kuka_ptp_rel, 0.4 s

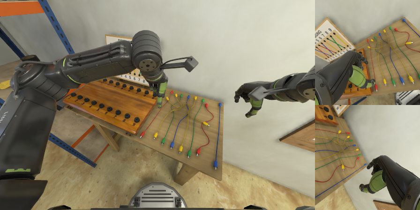R joints 49 72 -15 136 69 -102 39, 379 -329 231, 6 -18 -98, 100 7 5, 38, tips 15 10 124, 15 82 125, 6 44 74, -10 40 66, -21 39 60. L joints 98 20 -75 109 76 -95 76, 420 -18 231, -15 -2 -99, -97 21 15, 38, tips 15 -10 124, 15 -82 125, 6 -44 74, -10 -40 66, -21 -39 60. Torso joints 415. Base. Head 0 46. Camera 103 -2 526, 70 0 -72, 0 -100 0

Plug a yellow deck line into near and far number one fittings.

R: PTP_REL {A1 4.73, A2 -7.37, A3 -11.23, A4 0.13, A5 -15.80, A6 -2.72, A7 -7.48}
R: GRIP(16.8)
R: SET_thumb({thumb_x -0.1, thumb_y 10.4, thumb_z 0.0})
R: SET_index({index_x 0.0, index_y -7.3, index_z 0.0})
L: PTP_REL {A1 -4.71, A2 -1.18, A3 2.37, A4 -6.83, A5 7.44, A6 4.61, A7 -16.28}
L: GRIP(16.8)
L: SET_thumb({thumb_x -0.1, thumb_y -10.4, thumb_z 0.0})
L: SET_index({index_x 0.0, index_y 7.4, index_z 0.0})
